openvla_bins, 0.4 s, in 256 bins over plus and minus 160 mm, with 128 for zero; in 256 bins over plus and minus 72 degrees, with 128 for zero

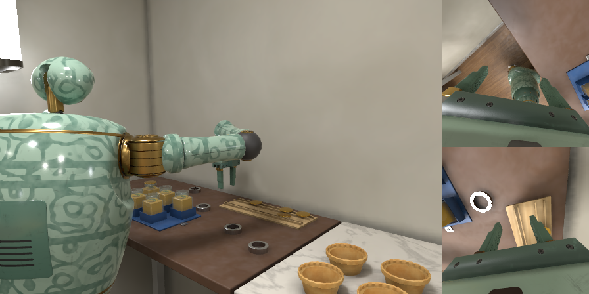R 23 147 1348, 1 99 14, 68 -11 72, 59. L -640 103 1326, 2 99 15, 100 -2 -7, 110. Base. Camera 435, -2 -99 -14

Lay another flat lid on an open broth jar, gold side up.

198 149 124 128 128 128 137 128 128 128 128 128 128 255 128 128 128
